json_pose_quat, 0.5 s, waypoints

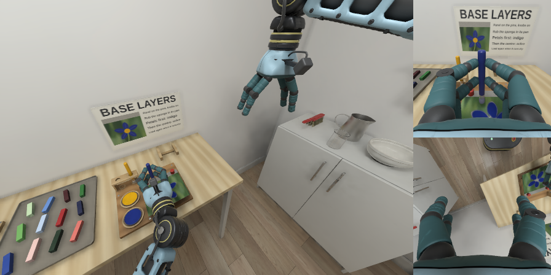R 465 -233 387, 0 0 -100, 0 100 0, 112, tips 19 -66 131, 19 66 131, -19 66 131, -19 -66 131. L 490 135 144, 93 38 0, 38 -93 0, 7, tips 19 11 131, 19 -12 131, -19 -12 130, -19 11 130. Base. Camera 138 -15 547, 79 -12 -60, -16 -99 0
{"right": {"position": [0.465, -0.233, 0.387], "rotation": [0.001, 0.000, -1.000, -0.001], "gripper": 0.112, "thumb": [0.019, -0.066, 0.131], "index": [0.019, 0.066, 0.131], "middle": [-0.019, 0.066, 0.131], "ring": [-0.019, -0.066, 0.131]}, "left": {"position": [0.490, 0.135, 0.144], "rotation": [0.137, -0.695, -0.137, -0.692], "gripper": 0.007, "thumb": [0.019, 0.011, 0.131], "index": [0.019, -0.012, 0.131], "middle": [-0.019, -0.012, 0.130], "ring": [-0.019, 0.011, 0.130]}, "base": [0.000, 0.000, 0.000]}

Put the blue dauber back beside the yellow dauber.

{"right": {"position": [0.465, -0.231, 0.387], "rotation": [0.001, 0.000, -1.000, 0.000]}, "left": {"position": [0.536, 0.291, 0.157], "rotation": [0.141, -0.694, -0.135, -0.693], "gripper": 0.000, "thumb": [0.019, -0.002, 0.125], "index": [0.020, 0.010, 0.120], "middle": [-0.018, 0.008, 0.120], "ring": [-0.018, -0.010, 0.118]}}
